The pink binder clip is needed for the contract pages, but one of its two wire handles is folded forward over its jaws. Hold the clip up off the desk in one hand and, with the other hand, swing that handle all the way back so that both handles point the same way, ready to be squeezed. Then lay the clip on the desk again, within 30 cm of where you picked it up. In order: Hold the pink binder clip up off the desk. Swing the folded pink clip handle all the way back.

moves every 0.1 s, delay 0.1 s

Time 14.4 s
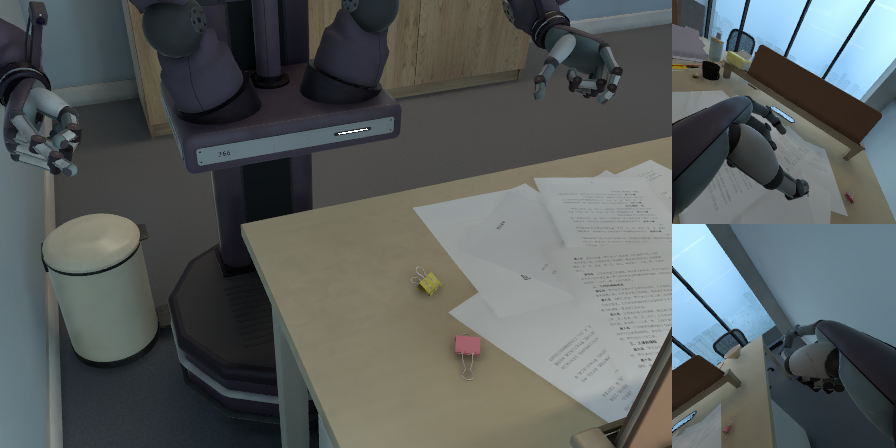C535 R431597419589535472472493404000t534589605i529618640m506532567r491529561l479530556e392521525 L590609486468545417409508540051t515507640i515416641m507465580r491468570l478468563e550520590

L476513457516510507500t500489500i500504500
L473511455515508506500t500498500i500505499m500500499
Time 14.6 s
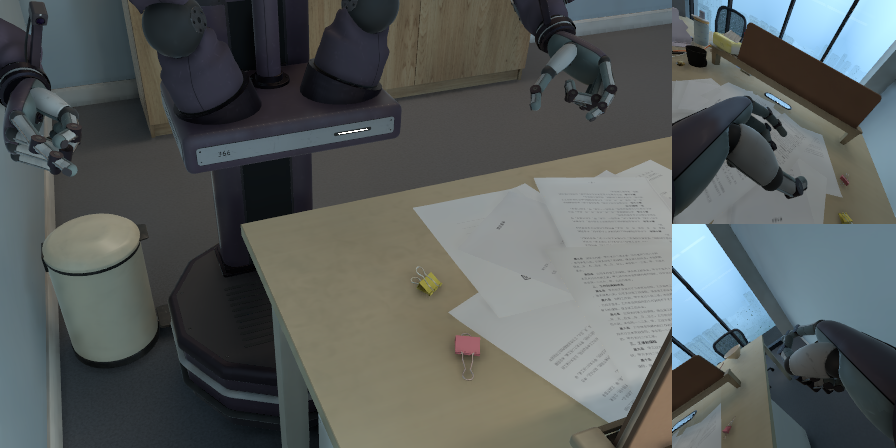C535 R431597419589535472472493404000t534589605i529618640m506532567r491529561l479530556e392521525 L586612479460552424412500547043t515500640i515420641m507465580r491468570l478468563e551520586

L471510453513505504500t500487500i501519496m500500497r500500497l500500498
L469510451512502503500t500498500i500499500m499500500r501500500l500501500
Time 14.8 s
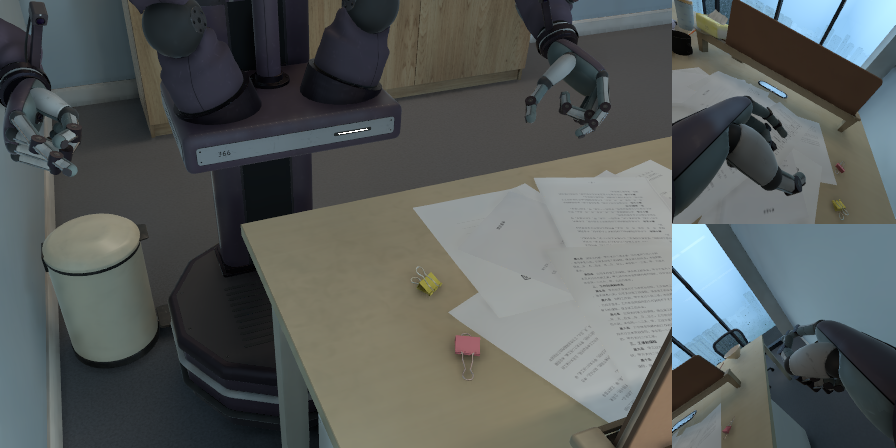C535 R431597419589535472472493404000t534589605i529618640m506532567r491529561l479530556e392521525 L579615470453557433415491551035t515497640i515427639m507465579r491468570l478468562e553521578

L466511450510499502500i500494501m500500501l500500501
L464513448509497501500t500503500r500500502l500500501
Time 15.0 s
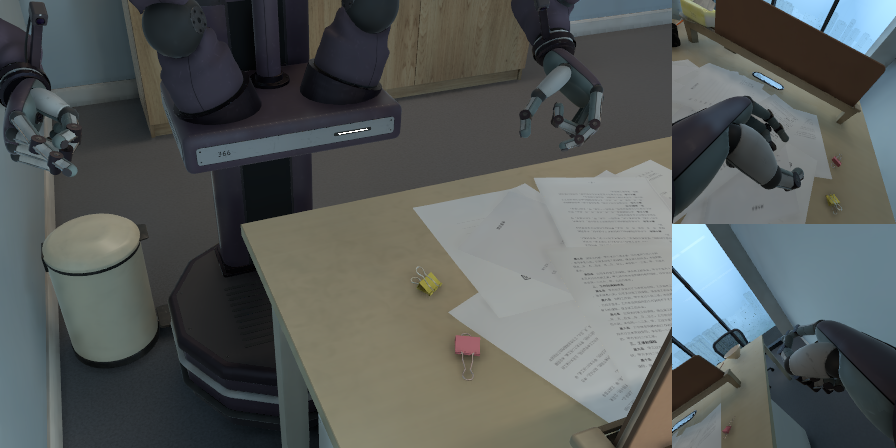C535 R431597419589535472472493404000t534589605i529618640m506532567r491529561l479530556e392521525 L574617461452561437415486551034t515494640i515425640m506465580r492468570l478469563e553522572

L462516448507494499500t500501500
L461519448506492497500e500511454
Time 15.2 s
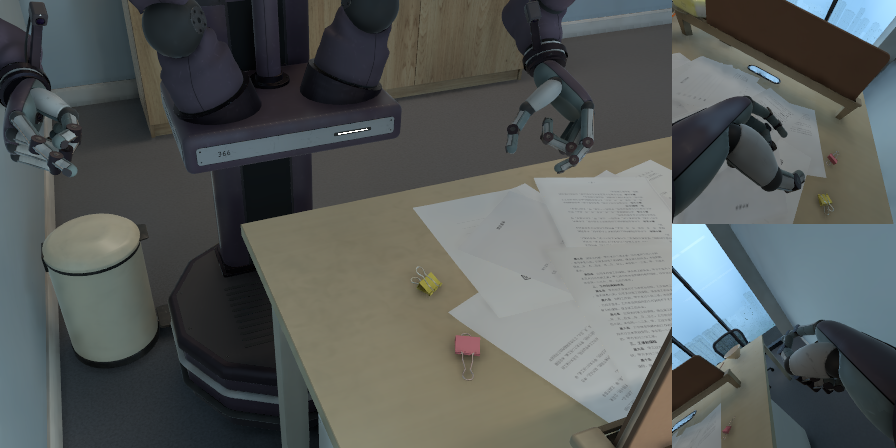C535 R431597419589535472472493404000t534589605i529618640m506532567r491529561l479530556e392521525 L569619455453563438414484549036t515494640i515422640m507465580r491468570l478468563e553522568

L461522450504490495500e503516453
L463526452503488494500
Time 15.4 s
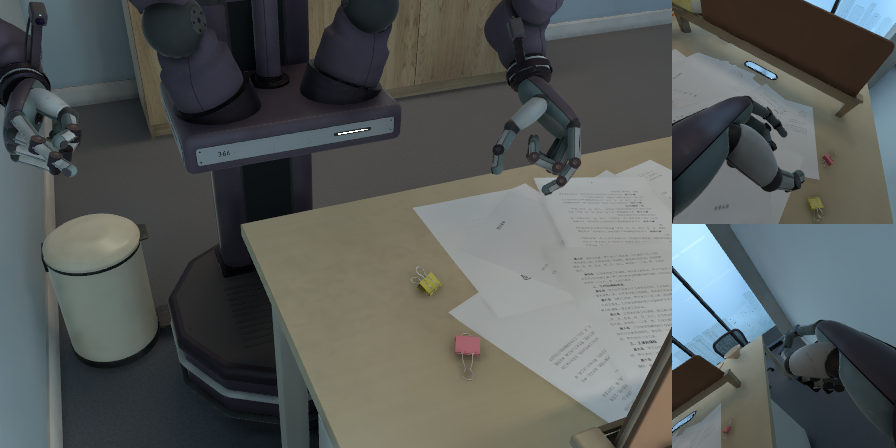C535 R430597419589535472472493404000t534589605i529618640m506532567r491529561l479530556e392521525 L563623445457566439412484545036t515494640i515421640m507465580r491468571l478468563e552523560

L464530453501487493500
L465533454500486492500
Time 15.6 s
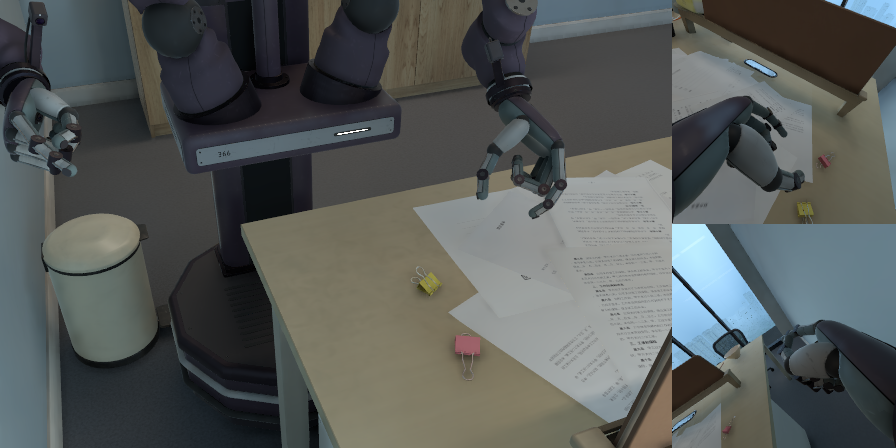C535 R430597419589535471472493404000t534589605i529618640m506532567r491529561l479530556e392521525 L557627437463568437409486538036t515494640i515421640m507465580r491468571l478468563e552526552

L467538457500485492500
L470540461500485492500
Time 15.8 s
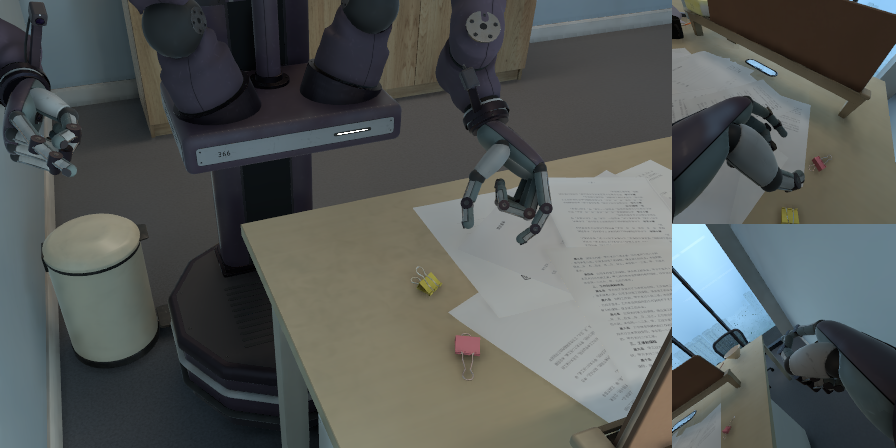C535 R430597419589535471472493404000t534589605i529618640m506532567r491529561l479530556e392521525 L550635427474570434405491529036t515494640i515421640m507465580r491468571l478468563e549533536

R500499501 L476539468500486492500
L481535475499488493500
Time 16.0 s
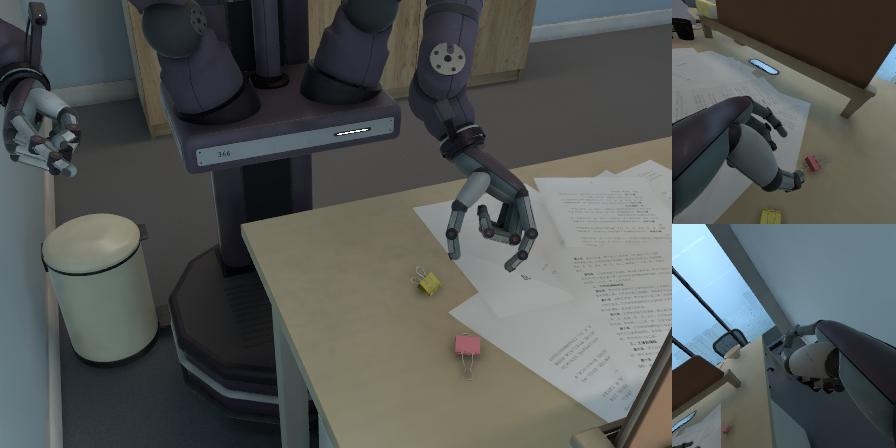C535 R430597419589535471472493404000t534589605i529618640m506532567r491529561l479530556e392521525 L547640422480571433403494523036t515494640i515421640m507465580r491468571l478468563e547536531

L489525485499491495500
L494514493
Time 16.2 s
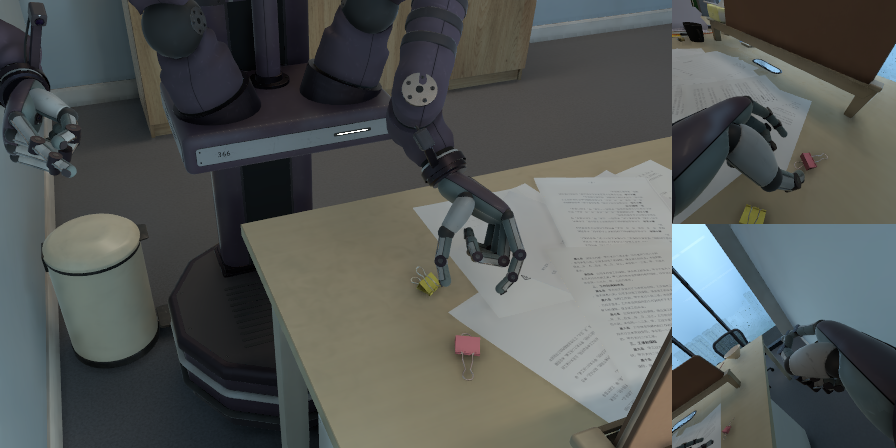C535 R430597419589535472472493404000t534589605i529618640m506532567r491529561l479530556e392521525 L544646417488572431401498516036t515494640i515421640m507465580r491468571l478468563e543542522

hold
hold
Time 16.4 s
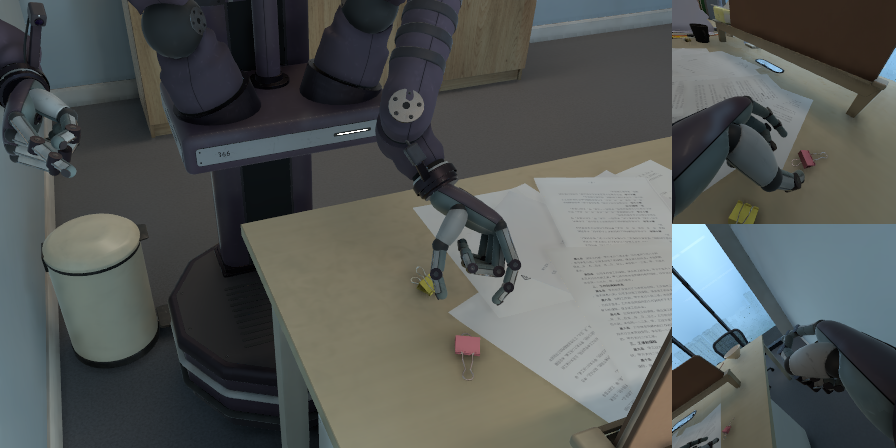C535 R430597419589535472472493404000t534589605i529618640m506532567r491529561l479530556e392521525 L544649416491572431401500513036t515494640i515421640m507465580r491468571l478468563e541545518

hold
L501499501
hold
L502498501
hold
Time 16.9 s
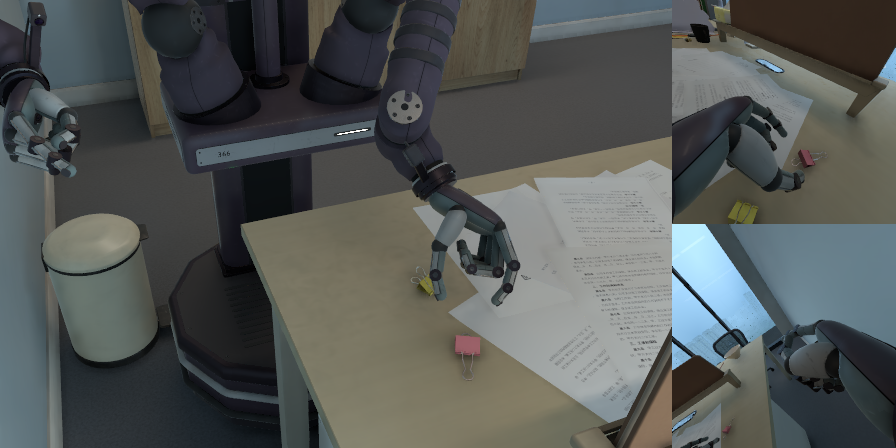C535 R430597419589535472472493404000t534589605i529618640m506532567r491529561l479530556e392521525 L544649416491572431401500513036t515494640i515421640m507465580r491468571l478468563e541545518

hold
hold
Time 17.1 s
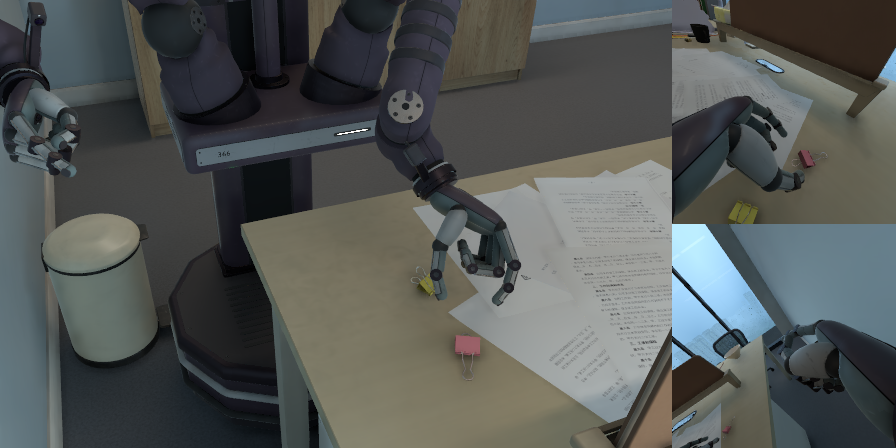C535 R430597419589535472472493404000t534589605i529618640m506532567r491529561l479530556e392521525 L544648416491572431401500513036t515494640i515421640m507465580r491468571l478468563e541545518

L501500500t500498500i500501500
L500507494t500495500i500504500
L499515487
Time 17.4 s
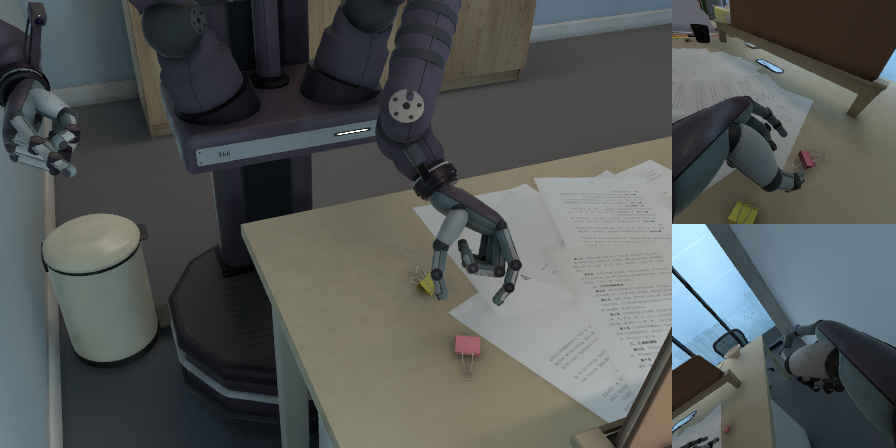C535 R430597419589535472472493404000t534589605i529618640m506532567r491529561l479530556e392521525 L544648416491572431401500513036t515494640i515421640m507465580r491468571l478468563e541545518

L498522481t500501500i499500500
L498523480t500493499i500508498m500500498r500500498l500500499
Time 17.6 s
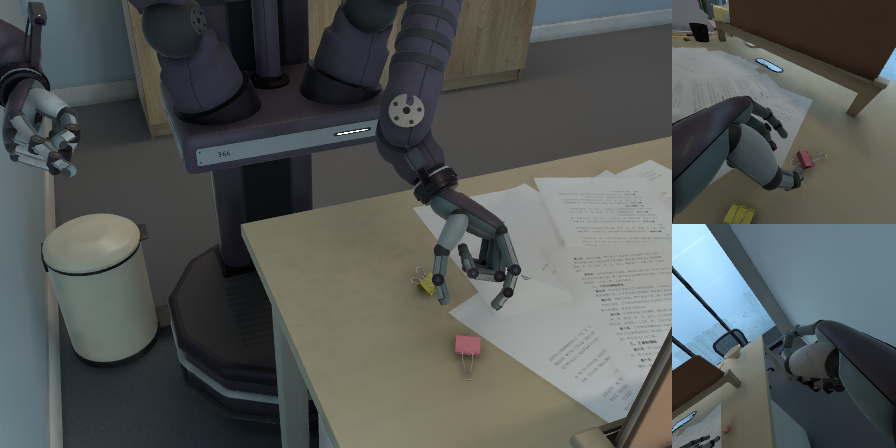C535 R430597419589535472472493404000t534589605i529618640m506532567r491529561l479530556e392521525 L544650414491572431401500513031t515491640i515424640m507465580r491468571l478468563e540547516

L498520483t500499500i500502500m499500500r500500499l499500500
L499515487t500493500i501509499m500500499r500500499l500500499
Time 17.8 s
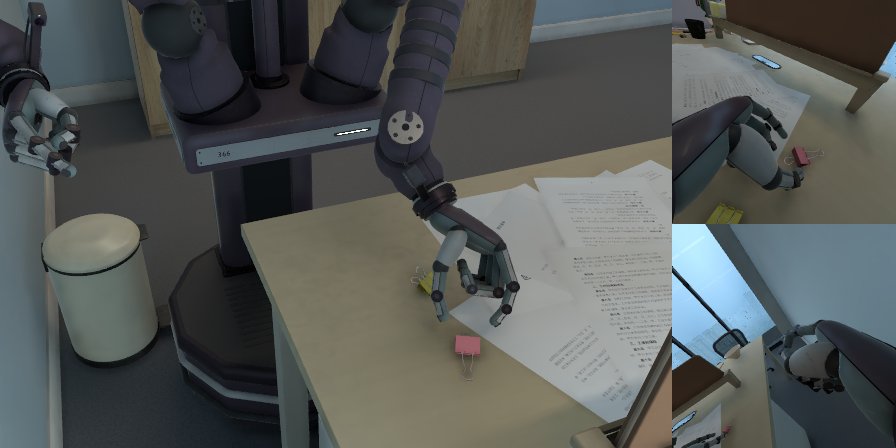C535 R430597419589535472472493404000t534589605i529618640m506532567r491529561l479530556e392521525 L543655410491572431401500513030t515491640i515425640m507465580r491468570l478468563e540551512

L499509491t501483498i502518496m500500496r500499497l500499497
L500505495t500498500i500503500m501500500r500500501l501500500
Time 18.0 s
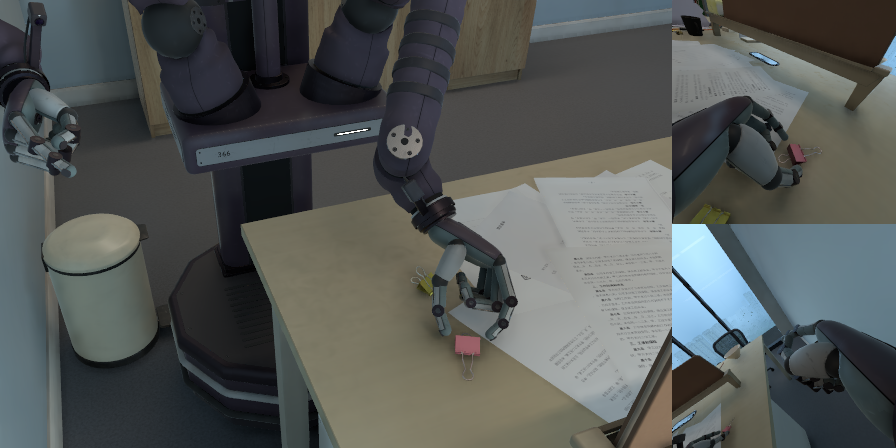C535 R430597419589535472472493404000t534589605i529618640m506532567r491529561l479530556e392521525 L543658408491572431401500513025t515487640i515429640m506465579r491468569l477468562e539555510

L500502498t500507500i499491502m500500502l500500501
Lt499511500i498487502
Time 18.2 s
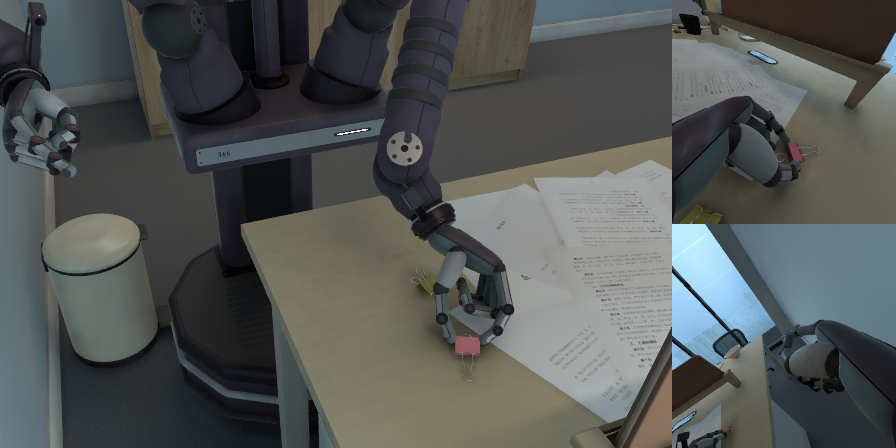C535 R430597419589535472472493404000t534589605i529618640m506532567r491529561l479530556e392521525 L543659406491572431401500513016t515482639i516436639m507465578r491467569l478468561e539556509

Lt499507500i499492501
Lt500502500i500499500
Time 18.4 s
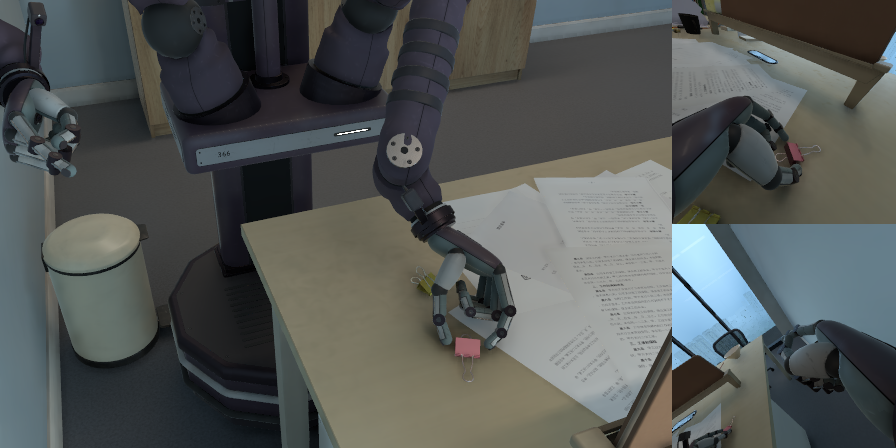C535 R430597419589535472472493404000t534589605i529618640m506532567r491529561l479530556e392521525 L543659406491572431401500513029t515490639i515426640m507465580r491468570l478468562e538556509

hold
hold
hold
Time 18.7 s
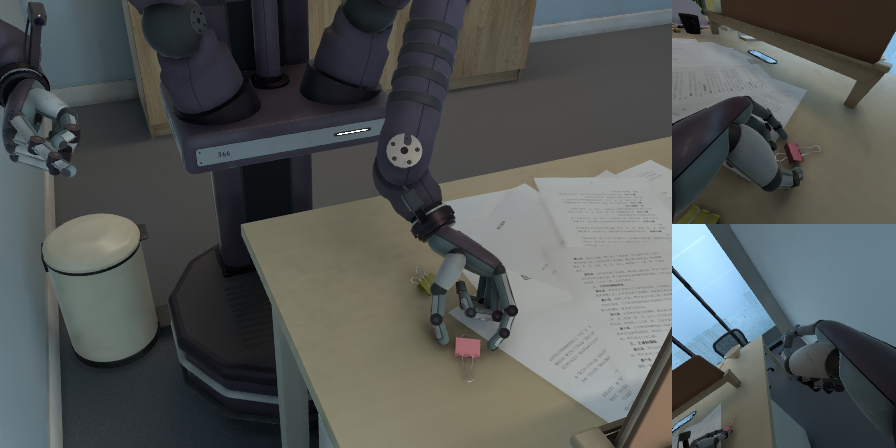C535 R430597419589535472472493404000t534589605i529618640m506532567r491529561l479530556e392521525 L543659406491572431401500513029t515490640i515426640m506465580r491468570l478468562e538556509

R503500501500499500500 L500499500t500495500i500505500
R506502500 L500500499
R510504499500497500500 Li500505500
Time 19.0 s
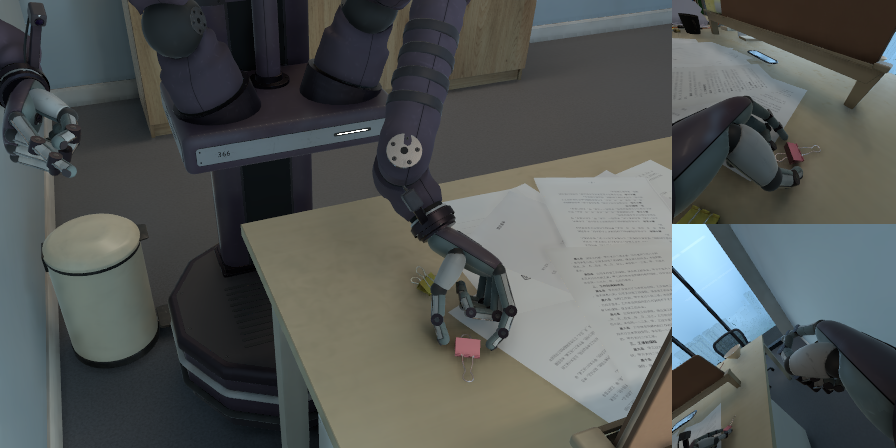C535 R431597419590535472473493404000t534589605i529618640m506532567r491529561l479530556e392521525 L543659406491572431401500513024t515487640i515430640m506465580r491468570l478468562e538557508

R514506498500496500500 Lt500497500i500505500
R519509497500494499500 Lt500497500i500505500
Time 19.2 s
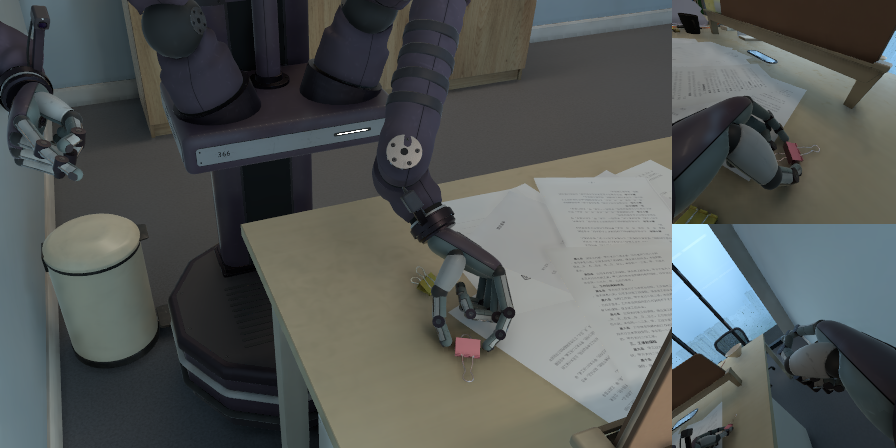C535 R432598419590535473474494404000t534589605i529618640m506532567r491529561l479530556e392521524 L543660406491572431401500513022t515485640i515432640m506465580r491468570l478468562e538557508

R523511497501493499500 L500499501t500497500i500505500
R528514495501492499500 Lt500496500i500505500
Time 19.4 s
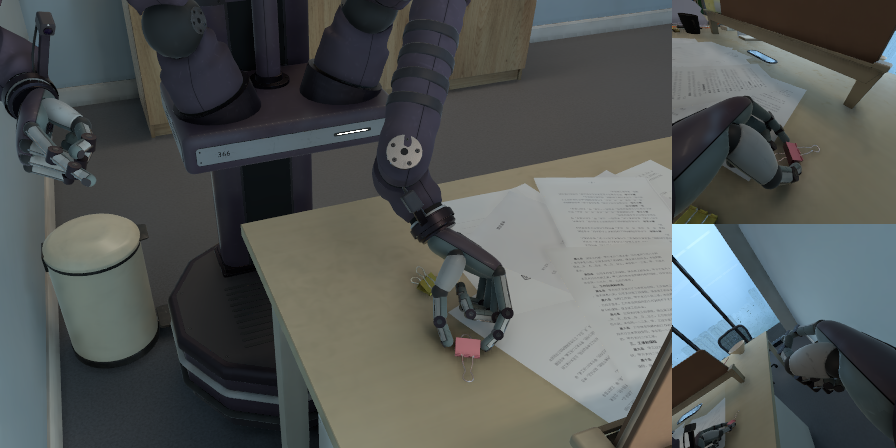C535 R436600418591534477477494403000t534589605i529618640m506532567r491529561l479530556e392522521 L543660406491572431401500513018t515484640i515435641m506465580r491468570l478468562e538557508

R533516494501491499500 Lt500496500i500505500
R540521493501489499500 Lt500496500i500505500
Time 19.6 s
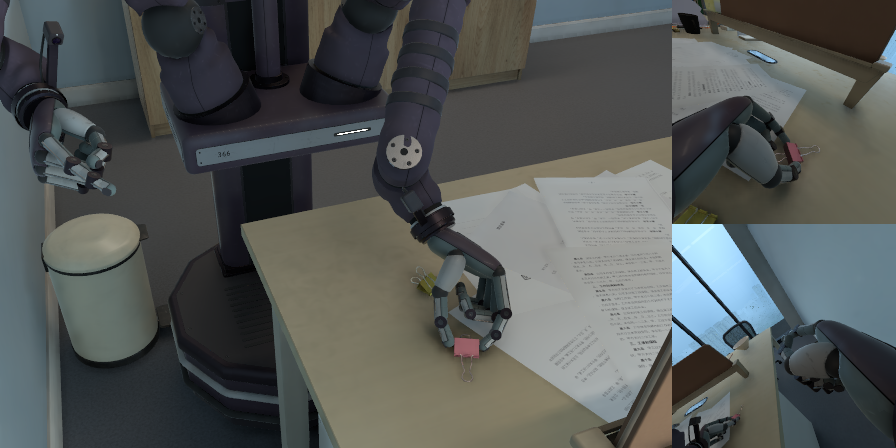C535 R442603417593534483484495401000t534589605i529618640m506532567r491529561l479530556e392525515 L543660406491572431401500513015t515482640i515438641m506465580r491468570l478468562e538557508

R546524491501487499500 L500498501t500496499i500505498
R550526490501486499500 L500493501t501487497i502513495m500500497r500500497l500500498
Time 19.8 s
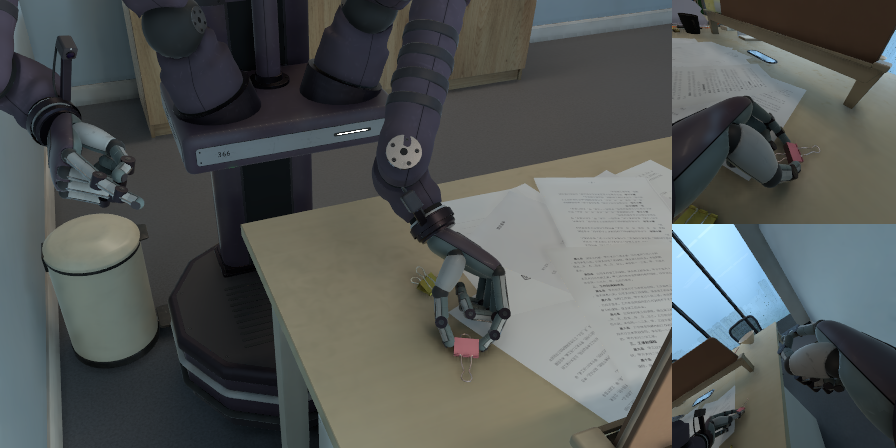C535 R449607416594533490491496401000t534589605i529618640m506532567r491529561l479530556e392528509 L543660406491572431401500513014t515481640i515439641m506465580r491468570l478468562e538557508

R552527490501485499500 L500486501499502500500t502478494i503522490m500500496r500500496l500500497
R552526490501485499500 L500476501498506501500t502475494i503524490m500500496
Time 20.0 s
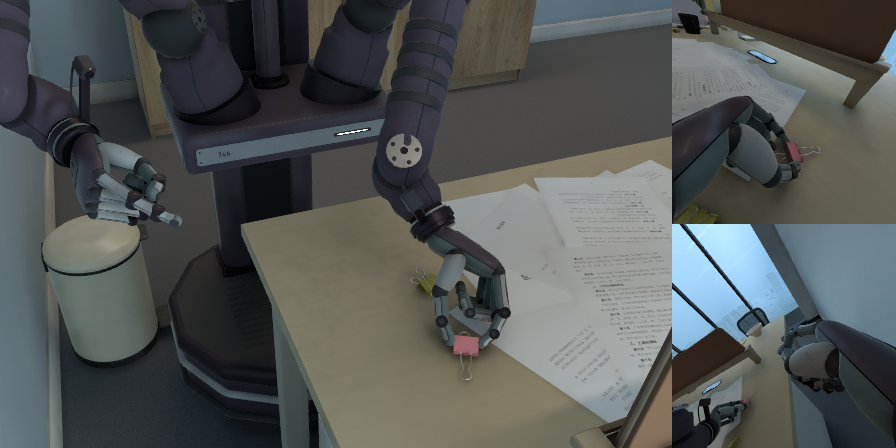C535 R456611415594533496497496400000t534589605i529618640m506532567r491529561l479530556e392530505 L543659406491572431401500513012t515480639i515440640m507465578r491468569l478468561e538556508

R552527490501485499500 L500469501496510502500t502475493i503525489m500500496r500499496l500499497
R552527490501486499500 L500467502494514503500i503524490m500500496l500499497
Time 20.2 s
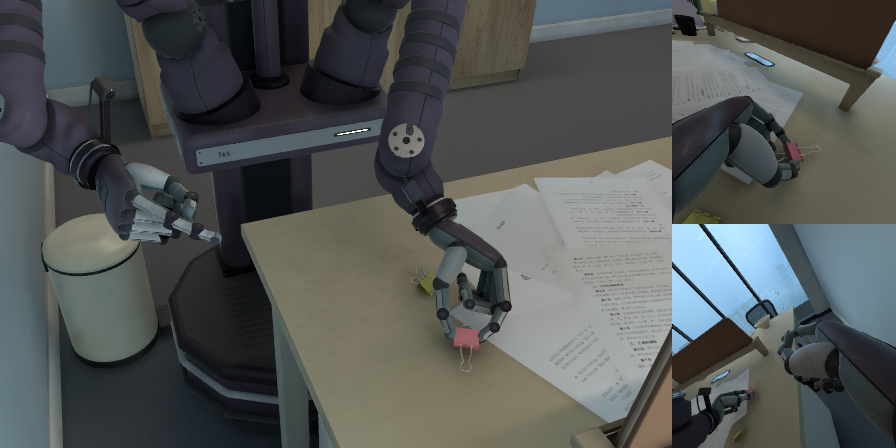C535 R464616413595532505507497400000t534589605i529618640m506532567r491529561l479530556e394534497 L542655405488571430401500517010t516479639i516441640m507465576r491468566l478468559e539554510

R552527490501486499500 L499469502493518503500t501482496i502517494m500500496r500499497l500499497
R552527490501486499500 L499473502492519504500t500489498i499511496m500500496r500499497l500499497
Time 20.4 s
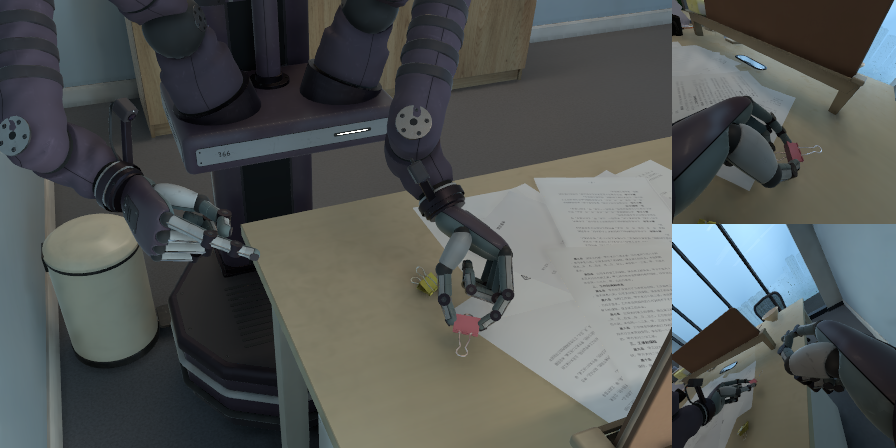C535 R473620412594531514515498401000t534589605i529618640m506532567r491529561l479530556e396539489 L542649405481568429403499525010t515478639i517441640m507465573r491467564l478467557e541550513

R553526490501485498500 L498475502492520504500t501489498m500500496r500499497l500499497
R553527490501485499500 L499478502492520504500m500500496r500499497l500499497
